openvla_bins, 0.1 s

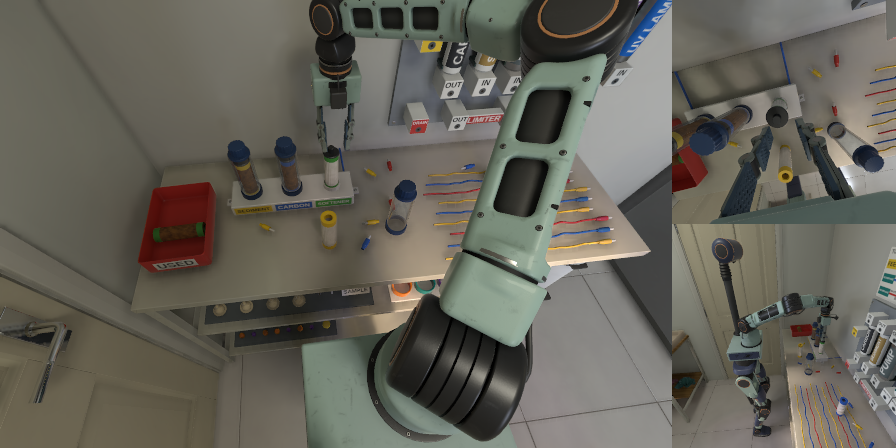R -1 -202 754, 0 54 84, 99 -12 8, 42. Base. Head -8 57. Camera 741, 0 -54 -84

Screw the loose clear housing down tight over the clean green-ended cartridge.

140 135 119 128 127 126 119 128 128 128 128 128
